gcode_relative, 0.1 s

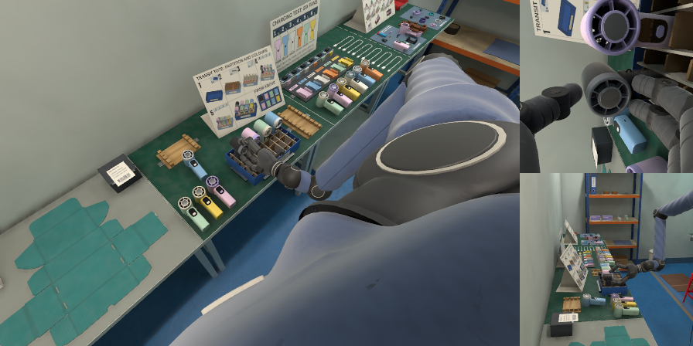R 642 -417 932, 96 7 -26, -26 -2 -96, 54, tips 0 -39 176, 15 38 178, -15 38 178. Base. Camera 109 -55 1720, 43 -35 -83, -64 -77 0

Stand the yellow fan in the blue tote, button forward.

G91 G1 X-3.3 Y0.0 Z0.4 A0.0 B0.0 C0.0 S55.6
